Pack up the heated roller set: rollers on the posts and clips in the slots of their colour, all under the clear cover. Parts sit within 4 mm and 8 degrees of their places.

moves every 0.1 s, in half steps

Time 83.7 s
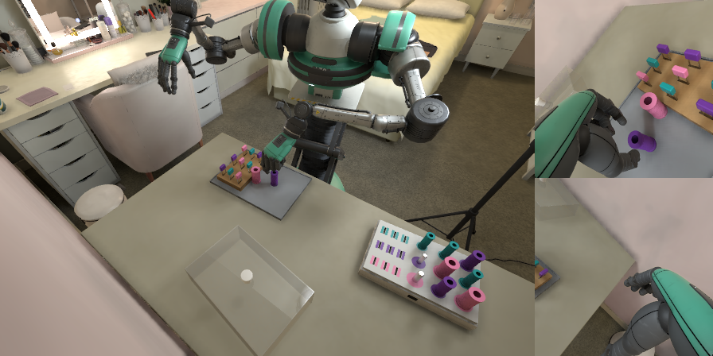C547 R431601459500600500458500409096t515488623i521606624m504606625r487607622l472604602e446608544 L506654409501600500583499556025t515481624i515426625m506456574r490460566l479461559e609603400

hold
hold
L500512500
L498526499
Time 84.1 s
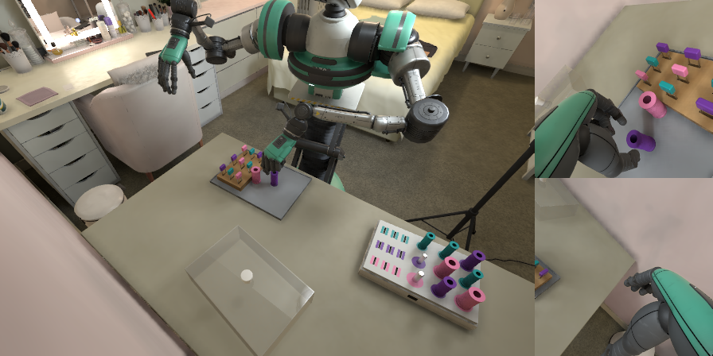C547 R431601459500600500458500409096t515488623i521606624m504606625r487607622l472604602e446608544 L506656409501600500583499556025t515481624i515426625m506456574r490460566l479461559e610603400

L499530498
L500526500
hold
L500504500
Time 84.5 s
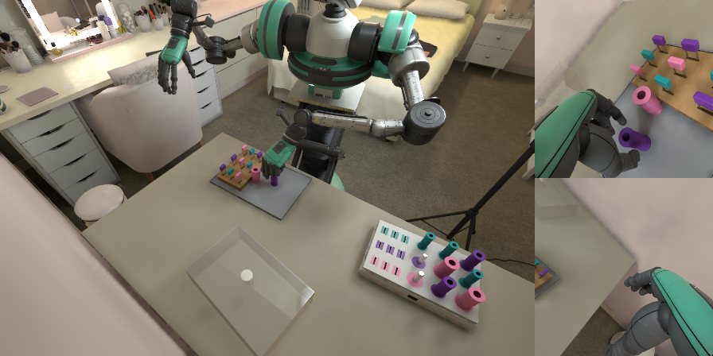C547 R431601459500600500458500409096t515488623i521606624m504606625r487607622l472604602e446608544 L506660409501600500583499556025t515481624i515426625m506456574r490460566l479461559e609606401

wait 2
Lt500498500i500503500
Lt500496500i500505500
Lt500496500
Lt500496500i500505500
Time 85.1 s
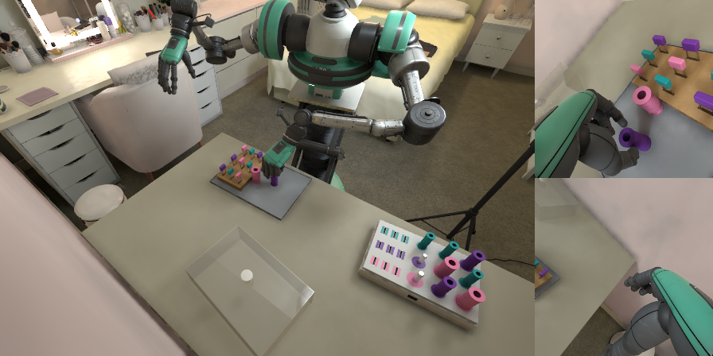C547 R431601459500600500458500409096t515488623i521606624m504606625r487607622l472604602e446608544 L506661409501600500583499556019t515477624i515430625m506456574r490460566l479461559e609606401

Lt500497500i500505500
Lt500497500i500505500
Lt500497500i500505500
Lt500497500i500505500
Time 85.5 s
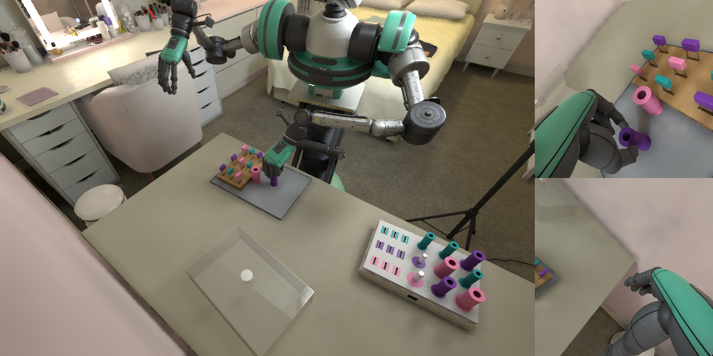C547 R431601459500600500458500409096t515488623i521606624m504606625r487607622l472604602e446608544 L506660409501600500583499556013t515474624i515435626m506456574r490460566l479461559e609606401

Lt500499500i500503500
Lt500496499i501505498m500500499
Lt500490498i501510497m500500497r500500497l500500498
Lt501485496i502513495l501500497
L502496499i502512496m500500497r500500497
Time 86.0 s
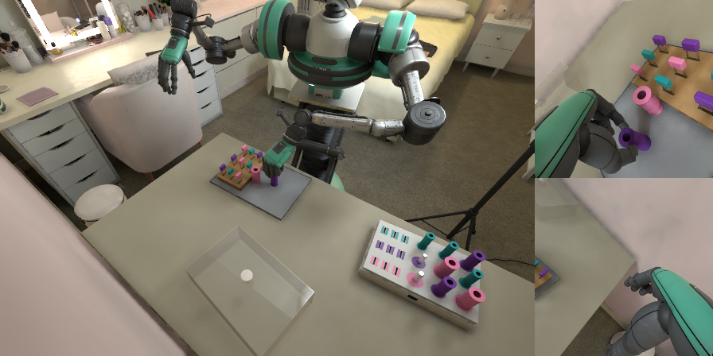C547 R431601459500600500458500409096t515488623i521606624m504606625r487607622l472604602e446608544 L506661409501600500583499556012t515474624i515437625m506456572r490460564l479461558e609606401

L505476496t501485496i502513496m500500497r500500497l501499497
L512458490m500500497r500500497
L533456471500490500500m500500497r500500497l500500498e535472492
L559464451500480500500t501486497m500500497r500500497l500500498
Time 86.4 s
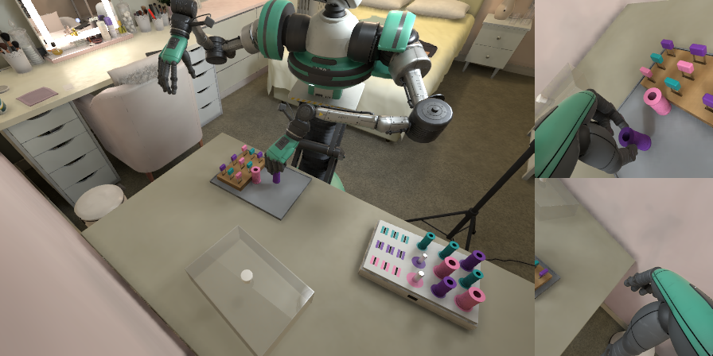C547 R431601459500600500458500409096t515488623i521606624m504606625r487607622l472604602e446608544 L510654406501600500581500558011t515473624i515437625m506456569r490460560l479460555e613602400

L574474441500476500500
L579480435500476500500m500500497r500499498l500499498
L581482434500476500500
L583482434500476500500m500500497r500499498l500499498e572474516
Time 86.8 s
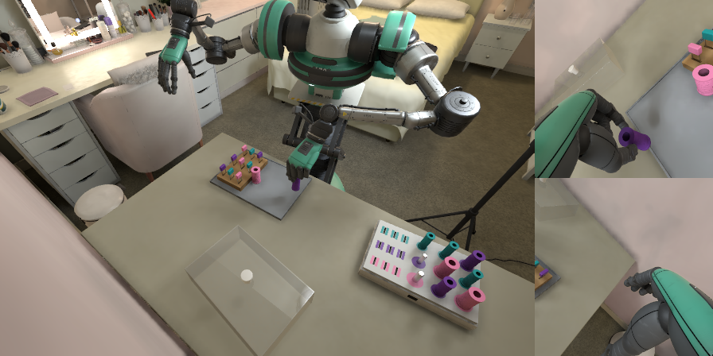C547 R431601459500600500458500409096t515488623i521606624m504606625r487607622l472604602e446608544 L527649392500600500569500572011t515473624i515437625m507456565r490459558l479459552e629598402

L582484432499476498500e568472519
L580484433499476498500e563478523
L580484433500476500500m500499499r499498499l500499500e557478525
L582484432500476500500
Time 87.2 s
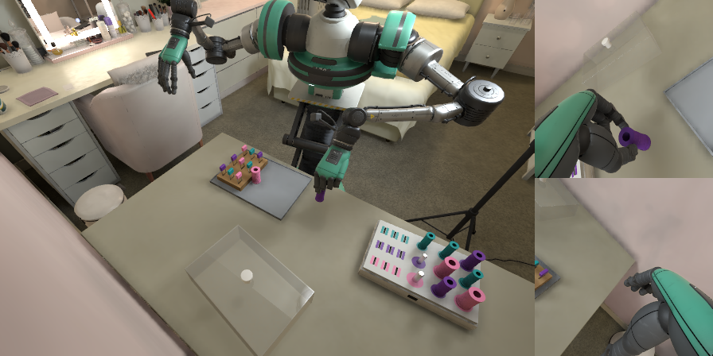C547 R431601459500600500458500409096t515488623i521606624m504606625r487607622l472604602e446608544 L544645377500600500555500583011t515473624i515437625m507456563r490459556l478459551e644593407

L580482433499476498500
L581482434499476498500
L580482433500476500500
L582484432500476500500
